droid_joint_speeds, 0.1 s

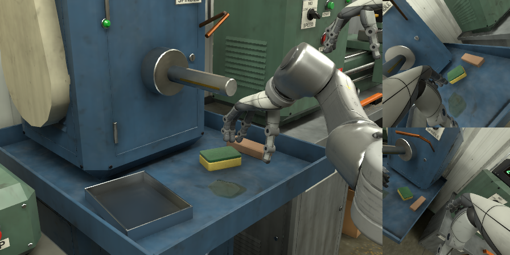R joints 116 36 -67 100 -96 97 -91, 477 85 289, 0 0 -100, 100 0 0, 104, tips 9 -10 133, 25 112 135, 7 113 135, -11 113 131. L joints 16 88 -10 138 60 -68 46, 527 397 115, 10 8 -99, -98 18 -9, 92, tips 10 4 134, 25 -103 137, 6 -106 135, -11 -106 131. Torso joints 592. Camera 3 1096 483, 67 -65 -35, -70 -72 0

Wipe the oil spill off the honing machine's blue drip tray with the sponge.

[0.00, 0.00, 0.00, 0.02, 0.00, 0.00, 0.02, 0.00, 0.000, 0.000, 0.000, 0.000, 0.000, 0.000, 0.000, 0.000, 0.000, 0.000, 0.000, 0.000, 0.69, -0.65, -0.69, -0.35, -0.38, -0.17, -0.21, 0.11, 0.000, -0.013, 0.010, 0.003, -0.042, 0.000, 0.000, 0.000, 0.000, 0.000, 0.020, 0.000, 0.005]
